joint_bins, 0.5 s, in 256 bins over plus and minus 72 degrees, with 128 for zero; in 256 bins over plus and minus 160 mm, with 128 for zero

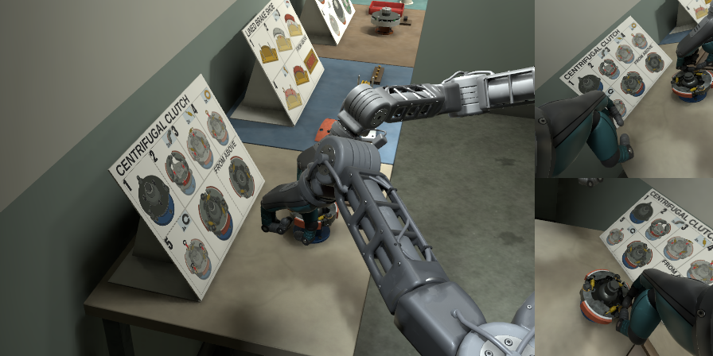R joints 53 34 -60 106 46 -71 28, 547 -49 63, 0 0 -100, 83 56 0, 0, tips 18 36 106, 19 54 108, 6 43 74, -10 40 66. L joints 65 64 -60 121 63 -72 37, 521 224 160, 0 1 -100, -95 30 0, 7, tips 17 -31 107, 18 -63 108, 6 -43 74, -10 -40 66. Torso joints 289. Base. Camera 290 990 802, 28 -79 -55, -94 -34 1

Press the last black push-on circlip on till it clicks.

128 128 128 128 129 128 127 0 128 129 128 129 126 128 128 128 123 128 128 124 128 128 128 128 128 128 128 20 128 128 128 128 128 128 128 128 128 128 128 128 128 128 128 128
